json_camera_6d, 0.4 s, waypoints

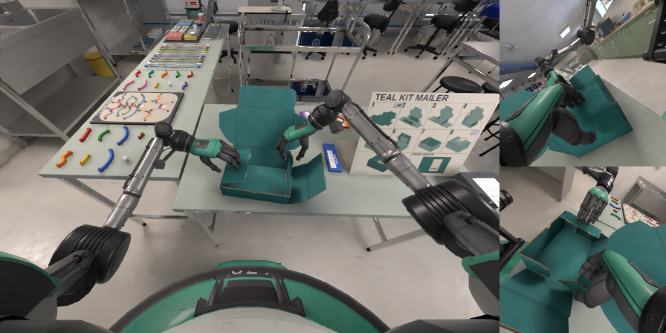R 151 -35 601, 4 75 66, -99 -8 15, 30, tips 15 24 124, 21 70 125, 4 70 126, -12 71 122, -27 73 109. L -80 5 582, 50 57 66, -85 18 49, 65, tips 15 -7 124, 21 -87 125, 4 -86 125, -13 -88 121, -28 -89 109. Base. Head 0 50. Camera 1344, 0 -59 -81
{"right": {"position": [0.151, -0.035, 0.601], "rotation": [-0.164, 0.660, -0.733, -0.986, -0.082, 0.148], "gripper": 0.030, "thumb": [0.015, 0.024, 0.124], "index": [0.021, 0.070, 0.125], "middle": [0.004, 0.070, 0.126], "ring": [-0.012, 0.071, 0.122], "little": [-0.027, 0.073, 0.109]}, "left": {"position": [-0.080, 0.005, 0.582], "rotation": [-0.159, 0.804, -0.573, -0.852, 0.182, 0.491], "gripper": 0.065, "thumb": [0.015, -0.007, 0.124], "index": [0.021, -0.087, 0.125], "middle": [0.004, -0.086, 0.125], "ring": [-0.013, -0.088, 0.121], "little": [-0.028, -0.089, 0.109]}, "base": [0.000, 0.000, 0.000], "head": [-0.001, 0.873]}

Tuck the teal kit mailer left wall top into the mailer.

{"right": {"position": [0.153, -0.015, 0.619], "rotation": [-0.166, 0.662, -0.731, -0.985, -0.082, 0.149], "gripper": 0.031, "thumb": [0.015, 0.025, 0.124], "index": [0.021, 0.070, 0.126], "middle": [0.004, 0.069, 0.125], "ring": [-0.012, 0.071, 0.122], "little": [-0.027, 0.073, 0.109]}, "left": {"position": [-0.080, 0.007, 0.586], "rotation": [-0.155, 0.802, -0.577, -0.856, 0.183, 0.484], "gripper": 0.061, "thumb": [0.015, -0.006, 0.125], "index": [0.021, -0.088, 0.126], "middle": [0.004, -0.080, 0.125], "ring": [-0.013, -0.088, 0.121], "little": [-0.028, -0.089, 0.109]}, "base": [0.000, 0.000, 0.000], "head": [-0.001, 0.873]}
